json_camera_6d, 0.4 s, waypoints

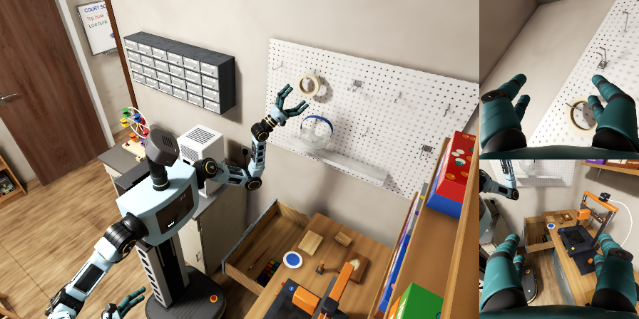R -271 454 881, 78 -7 62, 58 46 -67, 112, tips 19 -66 131, 19 66 131, -19 66 131, -19 -66 131. L 244 -269 1267, 69 -66 -29, 70 51 51, 96, tips 19 56 131, 19 -56 131, -19 -56 131, -19 56 131. Camera 1567, 0 -77 -64
{"right": {"position": [-0.271, 0.454, 0.881], "rotation": [0.240, -0.884, -0.401, 0.579, 0.462, -0.672], "gripper": 0.112, "thumb": [0.019, -0.066, 0.131], "index": [0.019, 0.066, 0.131], "middle": [-0.019, 0.066, 0.131], "ring": [-0.019, -0.066, 0.131]}, "left": {"position": [0.244, -0.269, 1.267], "rotation": [0.191, 0.550, -0.813, 0.696, 0.509, 0.507], "gripper": 0.096, "thumb": [0.019, 0.056, 0.131], "index": [0.019, -0.056, 0.131], "middle": [-0.019, -0.056, 0.131], "ring": [-0.019, 0.056, 0.131]}}

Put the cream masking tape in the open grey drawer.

{"right": {"position": [-0.271, 0.454, 0.881], "rotation": [0.239, -0.884, -0.401, 0.580, 0.461, -0.672], "gripper": 0.112, "thumb": [0.019, -0.066, 0.131], "index": [0.019, 0.066, 0.131], "middle": [-0.019, 0.066, 0.131], "ring": [-0.019, -0.066, 0.131]}, "left": {"position": [0.266, -0.272, 1.301], "rotation": [0.034, 0.189, -0.981, 0.506, 0.844, 0.179], "gripper": 0.096, "thumb": [0.019, 0.056, 0.132], "index": [0.019, -0.056, 0.131], "middle": [-0.019, -0.056, 0.131], "ring": [-0.019, 0.056, 0.131]}}
